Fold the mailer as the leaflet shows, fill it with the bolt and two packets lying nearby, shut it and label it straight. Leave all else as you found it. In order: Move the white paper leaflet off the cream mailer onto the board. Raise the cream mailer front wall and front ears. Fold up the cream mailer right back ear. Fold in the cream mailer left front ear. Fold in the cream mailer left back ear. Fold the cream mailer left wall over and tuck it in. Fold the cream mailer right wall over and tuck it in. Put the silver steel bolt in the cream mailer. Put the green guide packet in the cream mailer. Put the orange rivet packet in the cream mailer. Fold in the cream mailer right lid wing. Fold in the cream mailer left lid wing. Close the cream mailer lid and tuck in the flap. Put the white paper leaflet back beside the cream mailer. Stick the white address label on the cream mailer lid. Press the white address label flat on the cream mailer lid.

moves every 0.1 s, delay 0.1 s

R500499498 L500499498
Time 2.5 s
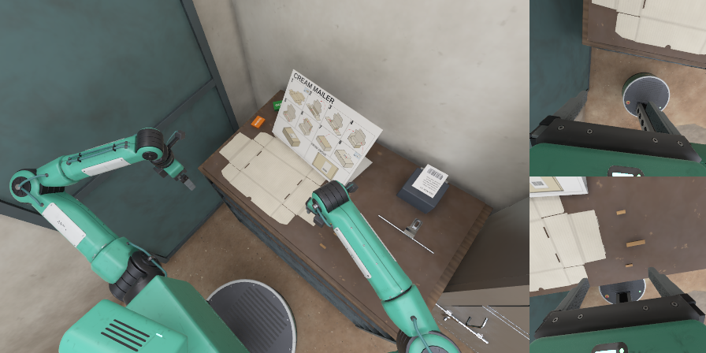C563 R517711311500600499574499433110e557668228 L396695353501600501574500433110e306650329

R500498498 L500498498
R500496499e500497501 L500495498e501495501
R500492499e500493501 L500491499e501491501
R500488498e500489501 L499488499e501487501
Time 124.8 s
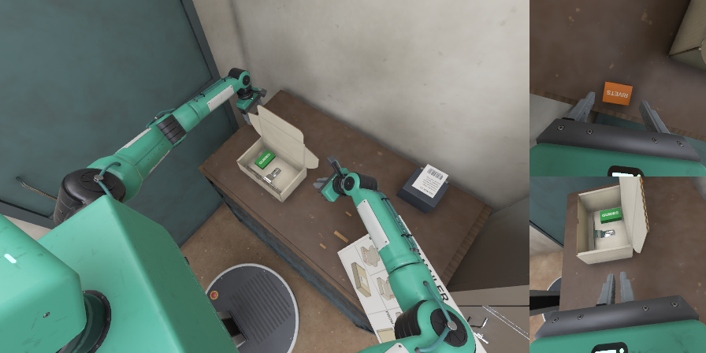C563 R515715351452576544567500574011e553646237 L454738449515598490444500417082e392665380

L502513497
hold
L499498497
L499498498500500500497
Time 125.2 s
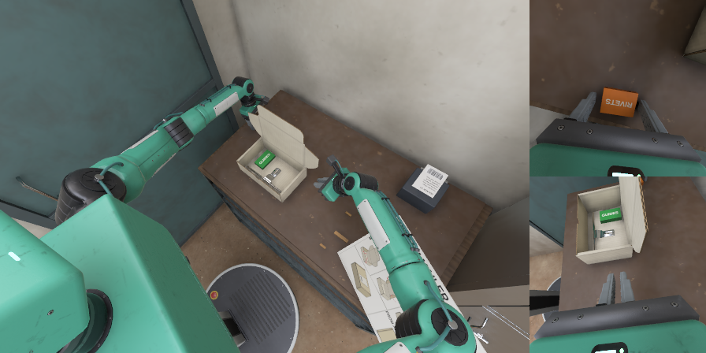C563 R515715351452576544567500574011e553646237 L455746449515598490444500417079e396667379

L500498498500500500497
L501498498500500500497
hold
L499498498500500500497
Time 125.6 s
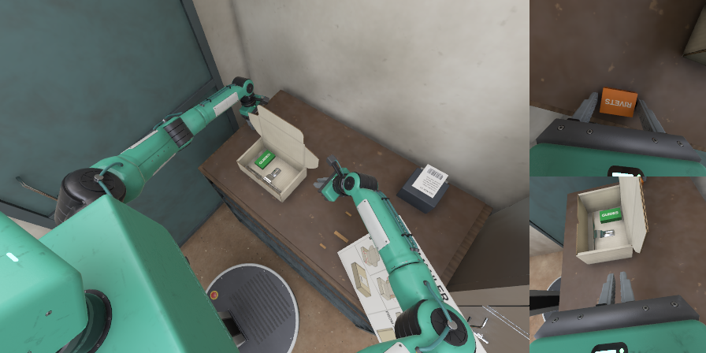C563 R515715351452576544567500574011e553646237 L455746448515598490444500417073e396667379

L499498498
L500498498500500500497
L500498498
L500498498501500500497
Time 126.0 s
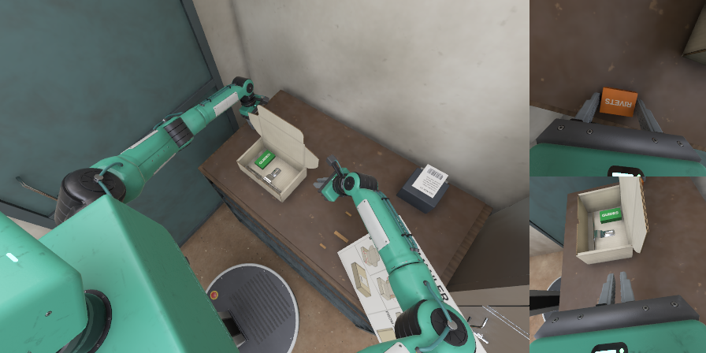C563 R515715351452576544567500574011e553646237 L455746448515598490443500418067e397667379

hold
L499498498500500500497
hold
L500498498500500500497
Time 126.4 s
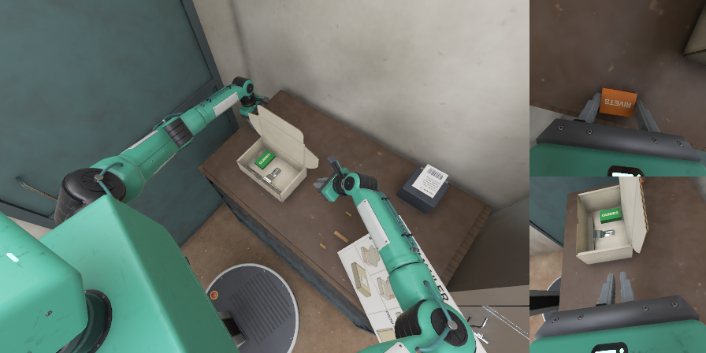C563 R515715351452576544567500574011e553646237 L455746448514598490443500418061e396667379

hold
L500498498500500500497
hold
L500498498500500500497
L500498498500500500497
L499499498500500500497
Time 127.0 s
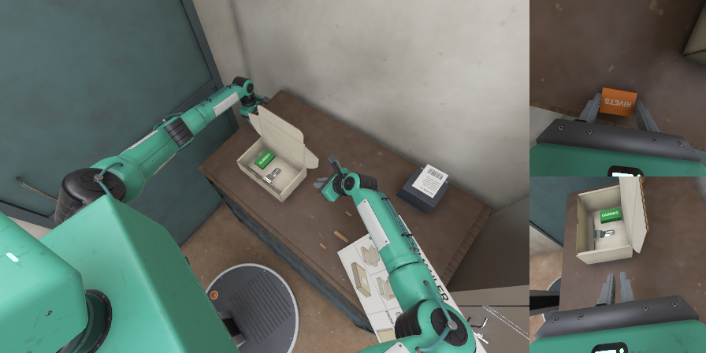C563 R515715351452576544567500574011e553646237 L455746448514598490443500418059e397667379

L499499498500500500497
L499499498500500500497
L499495498500500500497
L495478494501500500497
L489460487501501500497
L478458475501502499497
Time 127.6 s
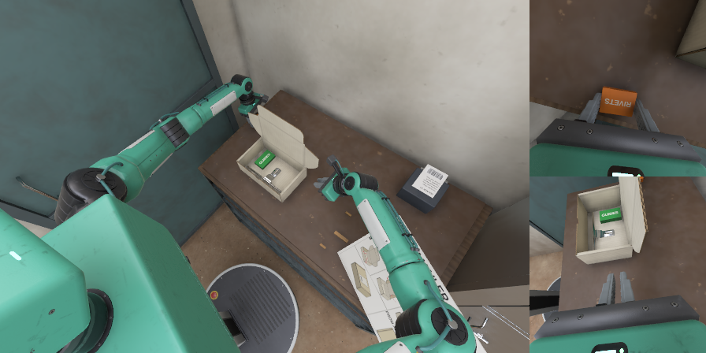C563 R515715351452576544567500574011e553646237 L455742448514599490443500418059e392667379

L471465464501503498497
L472472457501504499497
L478476452501504499497
L483480448501504498497
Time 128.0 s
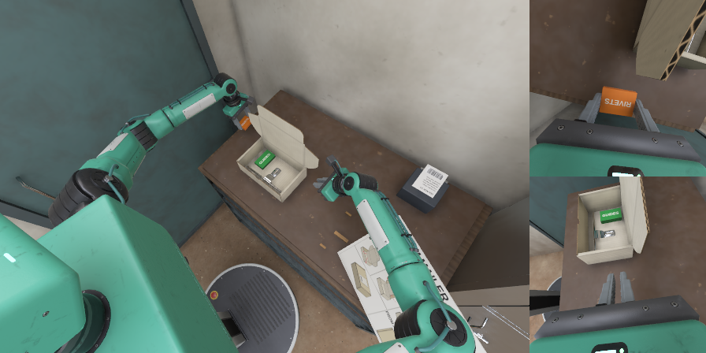C563 R515715351452576544567500574011e553646237 L442726432515599493439504421059e366664376

L487482446501504498497
L491484445501504499497e465478493
L497485445500504499497
L510488447500503499497
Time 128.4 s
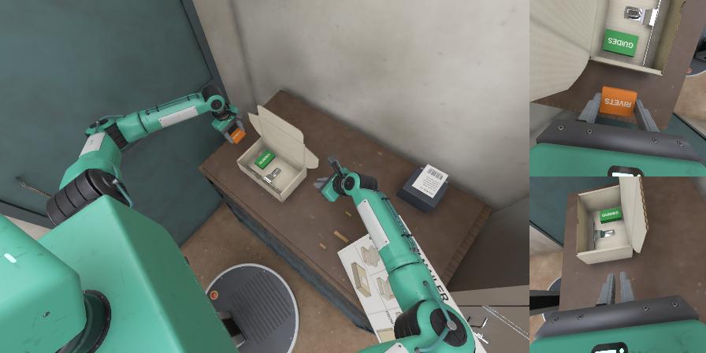C563 R515715351452576544567500574011e553646237 L437719409517598494435507425059e345655373

L524491451500502499497
L536494458500502499497
L544497465500502499497
L548499469500501499497
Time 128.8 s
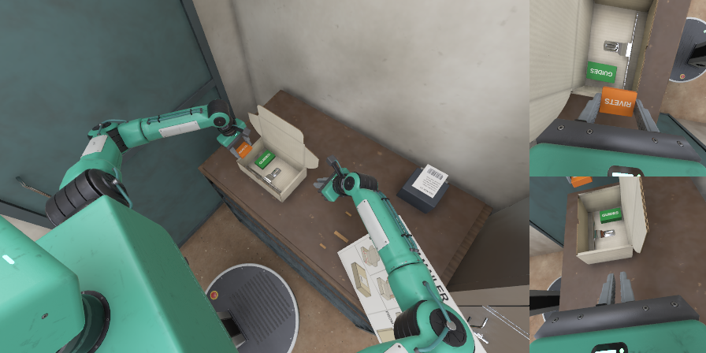C563 R515715351452576544567500574011e553647237 L449716389518598494432508427059e346657371

L548501472500500500497
L549502475500500500497
L549503478500500499497
L545504481500500499497e547524494
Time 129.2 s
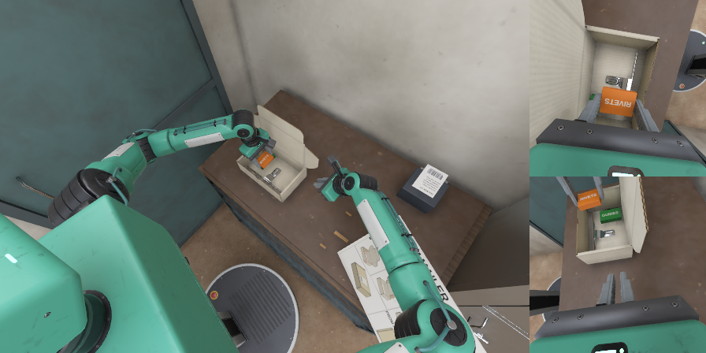C563 R515715351452576544567500574011e553646237 L470717378518598494432508427059e365672370

L539504484500500500497e542519493
L526502489501500500497
L514500493501500499497
L505500497500500499497
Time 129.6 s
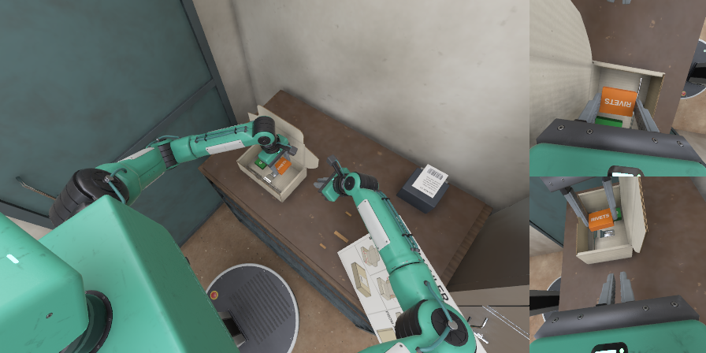C563 R515715351452576544567500574011e553646237 L485719372518598495432509427059e382680368

hold
L499498499500500500497
L500498498500500500497
L500502498500500500490
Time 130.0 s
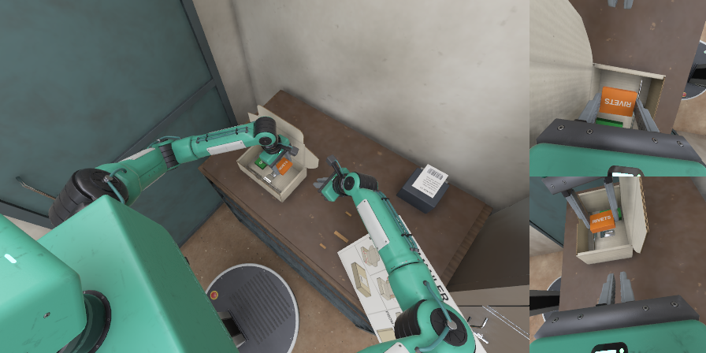C563 R515715351452576544567500574011e553646237 L485719371519598494432509427059e383680367

L499520498500500500490
L499538498500500500490
L498544498
L498542499
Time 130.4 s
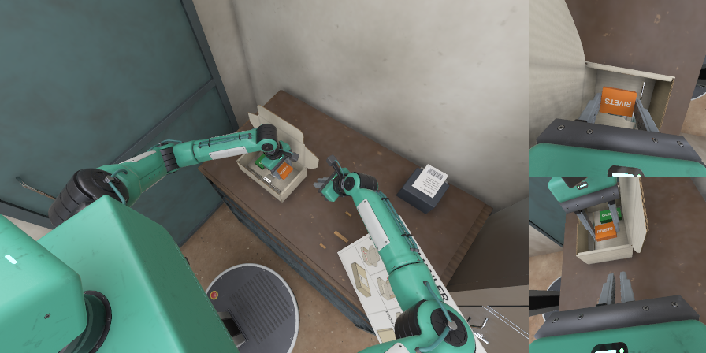C563 R515715351452576544567500574011e553646237 L485731371519598494432508427058e382682365

L499533499
L500521498501500500513
L500509499
L499502499
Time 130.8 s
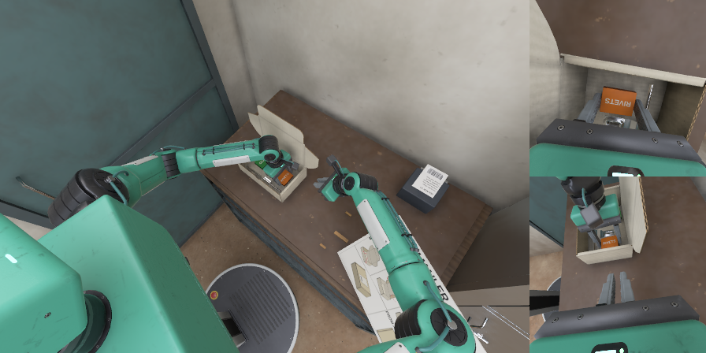C563 R515715351452576544567500574011e553646237 L485744371518598494432509427071e382685361

hold
hold
hold
L500476499
L499453499
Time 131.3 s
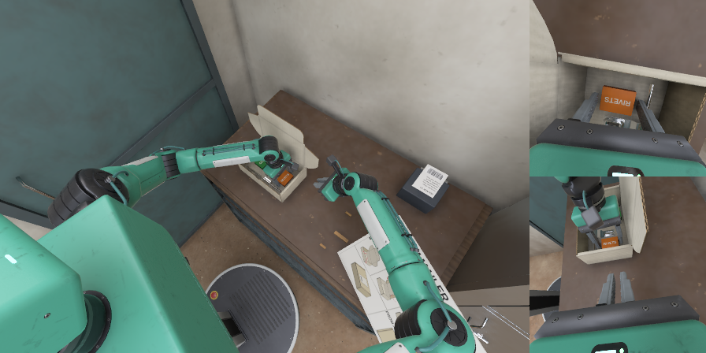C563 R515715351452576544567500574011e553646237 L485744371519598495432509427071e382686361

L495446502499500500500
L489452506498500499506
L476469515496501498500
L464486524494501496507e466485506
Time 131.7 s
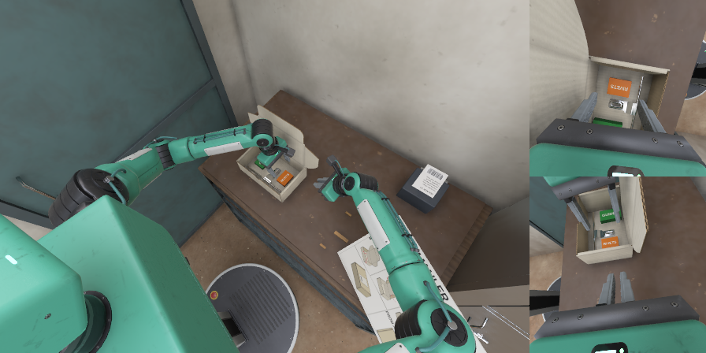C563 R515715351452576544567500574011e553646237 L481722374520598493432508427077e379680367

L458495527492500496500e461485502
L457497528492500496504
L458497528493500496500
L459498527493500496505
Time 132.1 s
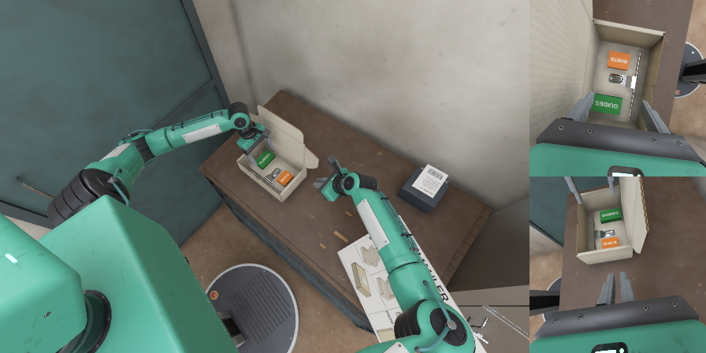C563 R515715351452576544567500574011e553646237 L463720387525595481432504427085e362672369

L458498528493501496500
L461498526494501496500
L476498515496500497500
hold
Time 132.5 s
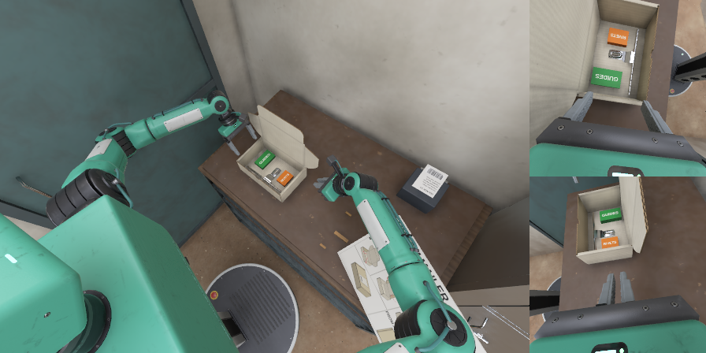C563 R515715351452576544567500574011e553646237 L447719400531591472432500427090e349662370

L500499498
hold
hold
hold
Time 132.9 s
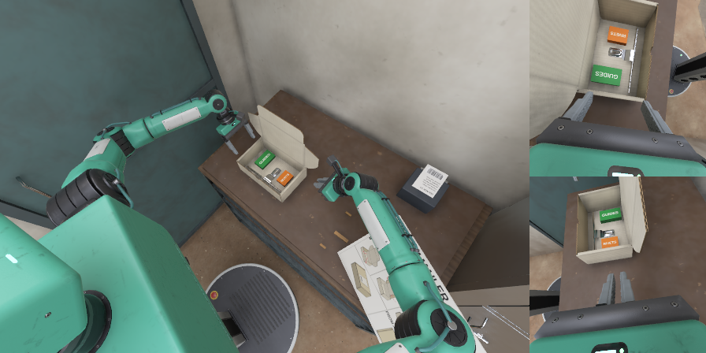C563 R515715351452576544567500574011e553647237 L446719400531591471432500427090e348662370

hold
L499500499
hold
L500499498
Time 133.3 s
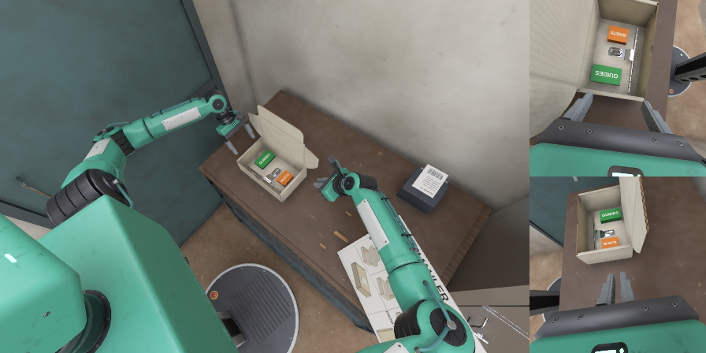C563 R515715351452576544567500574011e553647237 L446719400531591471432500427090e348662370

hold
hold
R514499516501500501497 L502514496
R527499534 L504527494
R522500540501500501495 L503524495
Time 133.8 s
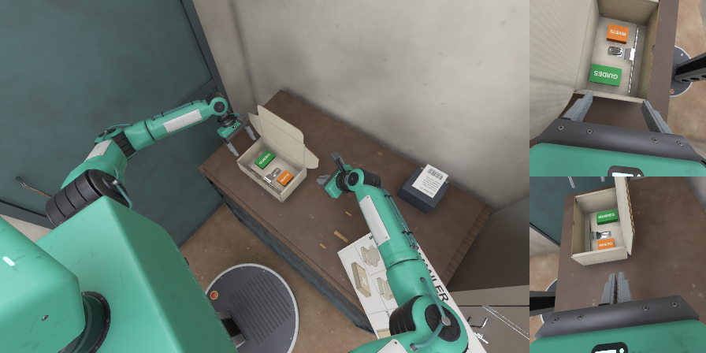C563 R518715354452575544567500574005e551648239 L446722399531591471432500427090e348663369

R508500537 L501514497
R487500520502500499500e484498522 L497512496
R472501502503500496500e500497502 L497516495
R473500490506501490500e514492487 L497517494
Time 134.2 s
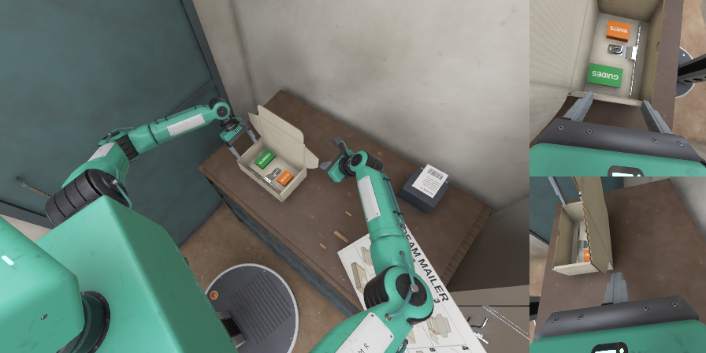C563 R521715368451574545567499574000e542649253 L447727398532590471432501427089e350666368

R477498486508501486500e519483486
R476497489509501484500
R471497493510501484500
R469497500510501485500
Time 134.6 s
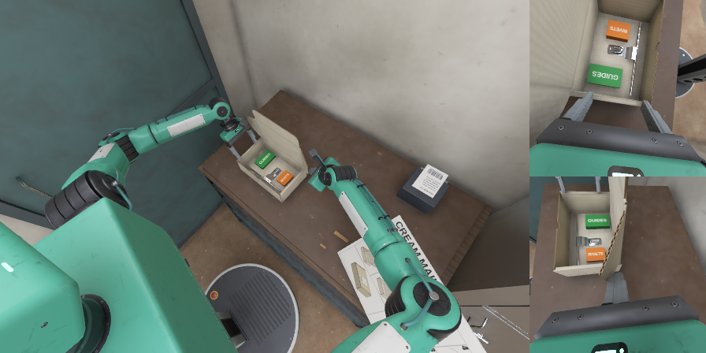C563 R509715363470577555565475571000e549642248 L448727398532590471432501427089e350666368

R470497506509501486500e492490516
R473496512510502485500e487509513
R477497517510503485500
R484497522511503485500
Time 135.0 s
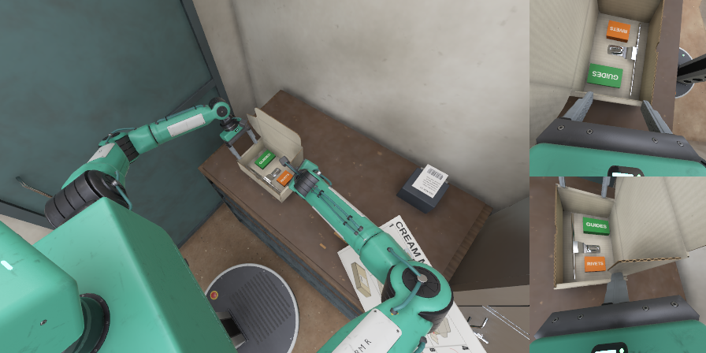C563 R498715365486574565559453566000e546638254 L448727398532590470431501427089e350666368

R490497527511504485500
R498497533508503489500
R506498537504502494500
R507499526502501497500
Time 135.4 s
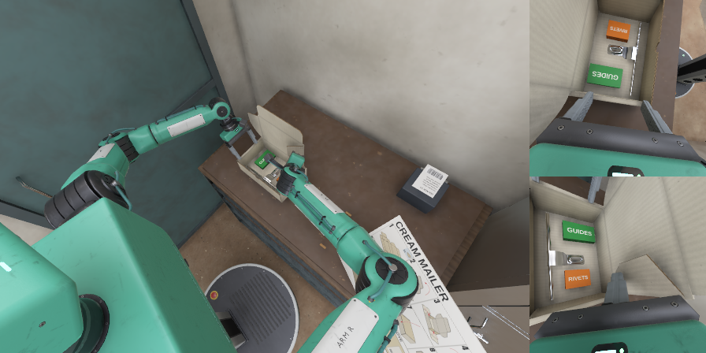C563 R494713379504565576550433555000e537647260 L448727398532590471432501427089e350666368

hold
hold
hold
R489497485498501501500e505498496
